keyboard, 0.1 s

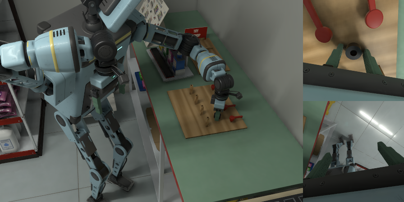R -140 662 747, 0 100 0, -56 0 -83, 110. L 332 1066 1085, 1 100 0, -30 0 -95, 49. Base. Camera 1091, 0 67 75, 100 0 0

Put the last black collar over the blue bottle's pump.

L> f1
